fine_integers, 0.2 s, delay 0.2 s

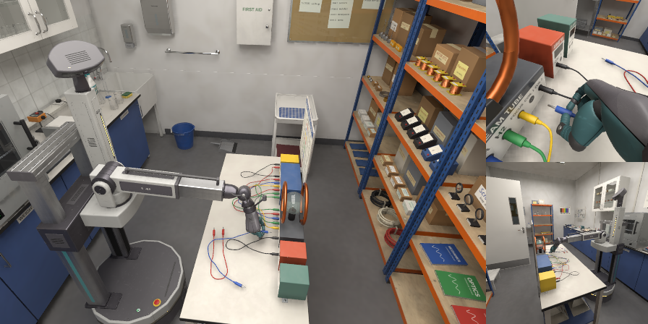R 825 -99 31, 48 16 -86, -5 -98 -21, 0, tips 19 37 104, 19 59 104, 7 33 71, -8 29 64, -17 31 57. Base. Camera 772 -1040 1152, -5 81 -59, 100 6 1
82479,-9924,3079,-28534,1451,-7267,0,1945,3666,10355,1882,5857,10382,672,3262,7068,-811,2892,6423,-1702,3110,5659,0,0,0

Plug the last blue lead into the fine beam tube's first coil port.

83291,-10015,3096,-28535,1296,-7377,0,1909,3877,10168,1944,5391,10124,670,3305,7111,-864,2926,6293,-1613,3111,5838,-1,-22,-2
